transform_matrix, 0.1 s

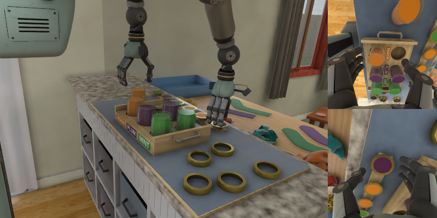R 649 -124 62, -1 -1 -100, -92 -39 2, 80, tips 0 -50 145, 23 47 147, 0 48 147, -23 47 146. L 418 123 176, 0 0 -100, 100 -7 0, 92, tips 0 56 145, 23 -53 147, 0 -53 147, -23 -53 147. Camera -21 -736 399, 52 78 -34, 84 -54 4
right matrix: 0.392 -0.920 -0.014 0.649 -0.920 -0.392 -0.009 -0.124 0.003 0.016 -1.000 0.062; gripper: 0.080; thumb: 0.000 -0.050 0.145; index: 0.023 0.047 0.147; middle: 0.000 0.048 0.147; ring: -0.023 0.047 0.146
left matrix: 0.073 0.997 0.003 0.418 0.997 -0.073 0.002 0.123 0.002 0.003 -1.000 0.176; gripper: 0.092; thumb: 0.000 0.056 0.145; index: 0.023 -0.053 0.147; middle: 0.000 -0.053 0.147; ring: -0.023 -0.053 0.147

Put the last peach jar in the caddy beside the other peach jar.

right matrix: 0.392 -0.920 -0.014 0.649 -0.920 -0.392 -0.010 -0.123 0.003 0.017 -1.000 0.062; gripper: 0.079; middle: 0.000 0.047 0.147
left matrix: 0.193 0.981 0.002 0.443 0.981 -0.193 0.002 0.163 0.002 0.002 -1.000 0.172; gripper: 0.091; thumb: 0.000 0.055 0.145; middle: 0.000 -0.054 0.147
